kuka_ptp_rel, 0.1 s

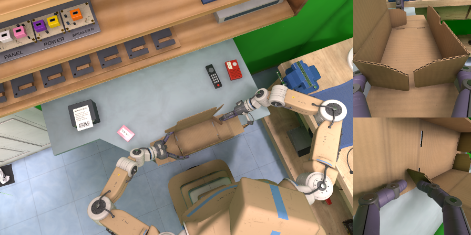R joints 91 49 -106 96 -38 27 55, 417 -164 913, 1 71 -71, 0 71 71, 15, tips 0 -17 146, 0 15 146. L joints 66 48 -94 96 -19 31 140, 381 81 904, -1 -93 -37, -100 1 0, 126, tips 0 73 145, 0 -73 145. Torso joints 493. Base. Camera 239 173 2087, 23 -10 -97, -37 -93 1

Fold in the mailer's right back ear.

R: PTP_REL {A1 -0.63, A2 0.07, A3 0.74, A4 2.34, A5 0.50, A6 -2.73, A7 2.13}
R: GRIP(16.0)
L: PTP_REL {A1 0.00, A2 -0.02, A3 0.00, A4 -0.05, A5 -0.01, A6 0.03, A7 0.00}
L: GRIP(114.8)
